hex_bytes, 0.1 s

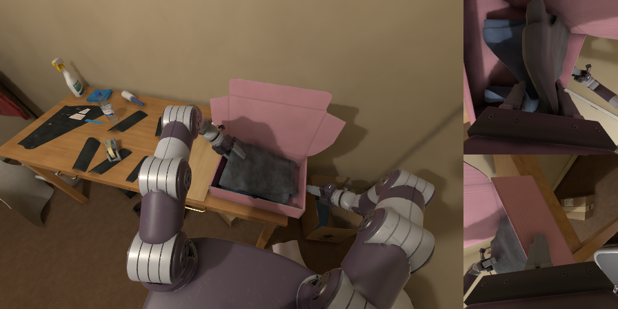R 361 798 427, -58 54 61, 37 84 -40, 0. L 29 696 533, 67 71 -19, 69 -70 -19, 54. Base. Head 14 52. Camera 870, 0 78 62, 100 0 0

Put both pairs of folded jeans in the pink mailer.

800800800800800800FFF7FE79E86B800800800D90800800800800800
